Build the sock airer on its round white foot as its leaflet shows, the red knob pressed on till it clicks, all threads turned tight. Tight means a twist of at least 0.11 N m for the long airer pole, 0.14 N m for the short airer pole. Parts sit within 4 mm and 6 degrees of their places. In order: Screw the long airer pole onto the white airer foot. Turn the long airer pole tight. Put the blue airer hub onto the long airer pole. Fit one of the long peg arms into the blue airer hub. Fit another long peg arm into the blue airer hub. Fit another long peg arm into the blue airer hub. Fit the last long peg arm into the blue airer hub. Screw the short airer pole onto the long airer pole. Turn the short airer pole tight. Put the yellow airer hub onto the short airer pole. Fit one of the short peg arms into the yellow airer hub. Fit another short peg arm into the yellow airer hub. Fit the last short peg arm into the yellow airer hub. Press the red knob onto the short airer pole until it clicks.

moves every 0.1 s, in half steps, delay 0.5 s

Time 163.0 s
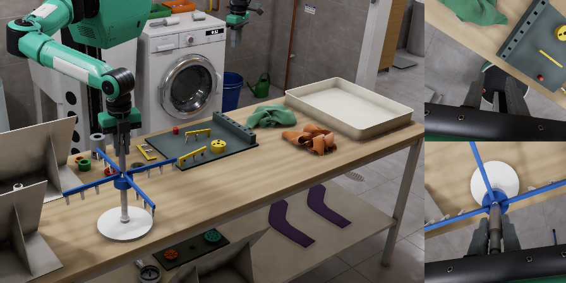C528 R447684582500600500590500543019e370615635 L538659768500600500448500414031e542613860

R500506504
R498506504
R498504504
R498504504
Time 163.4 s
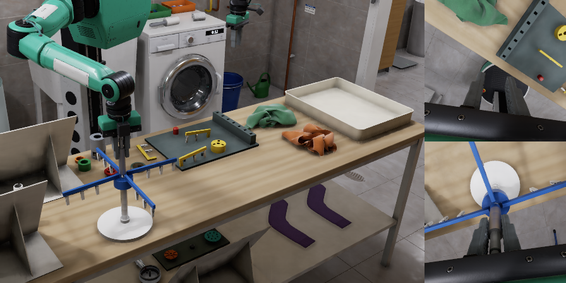C528 R447686582500600500591500543019e370616635 L538659768500600500448500414031e542613860

hold
hold
R498504504500544500500
R500504504502588498500
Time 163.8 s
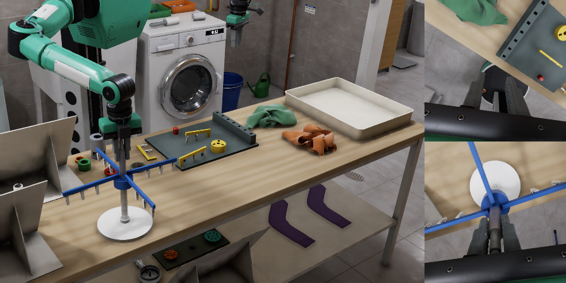C528 R447687582500600500590500543019e371616634 L538659768500600500449500414031e542613860

R500504504502600498500
R500504504500602498500e508496498
R500504502500602498500
R500504502502604498500
R500504502502604498500
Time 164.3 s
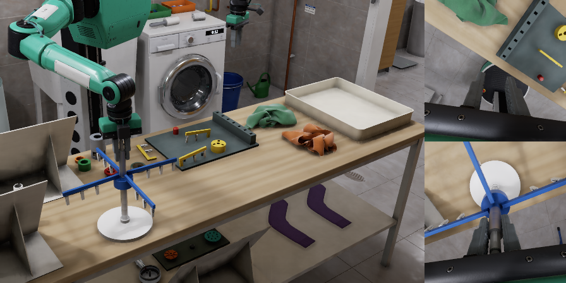C528 R447687582500600500598500520019e371616634 L538659768500600500448500414031e542613860

R500504502500602498500
R500504502500604498500
R500504502500604498500e508496498
R500504502500602498500
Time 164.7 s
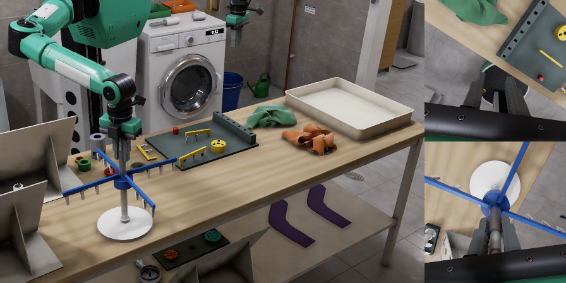C528 R447687582500600500578500438019e371616634 L538659768500600500448500414031e542613860

R500504502500602498500
R500504502500604498500
R498504500500604498500
R498504500500602498500
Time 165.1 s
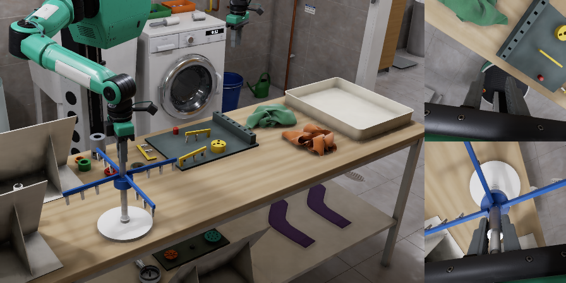C528 R447687581499600500520500402019e372615634 L538659768500600500448500414031e542613860

R498504502500604498500
R498504502500604498500e502498500
R498504502500602498500
R498504502500602498500
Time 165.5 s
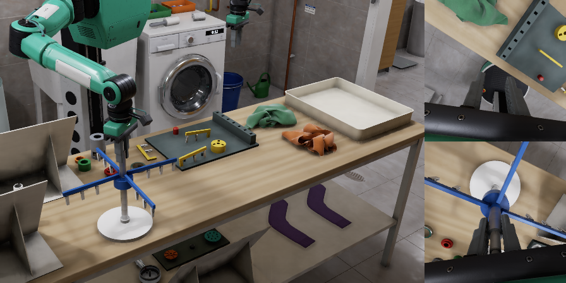C528 R447687581499600500445500416019e372616634 L538659768500600500448500414031e542613860

R498504502500604498500
R498504502500604500500
R498504502500602500500e508494498
R498504502500602498500
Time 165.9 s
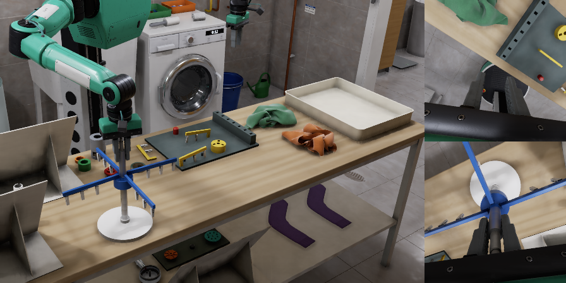C528 R447687581500600501402500480019e372615634 L538659768500600500449500414031e542613860

R498504502500604500500
R498504502500604500500
R496504504500596498500
R496504502500560498500
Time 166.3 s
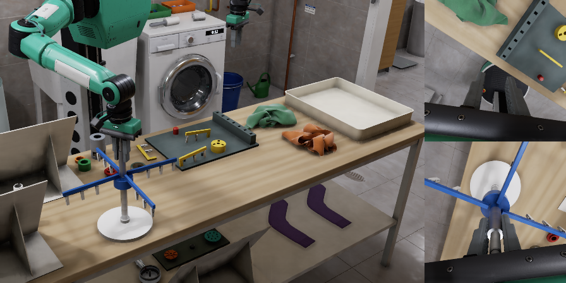C528 R447687581500600500423500563019e372615634 L538659768500600500449500414031e542613860

R498504502500520500500
hold
hold
R498502502500500500512
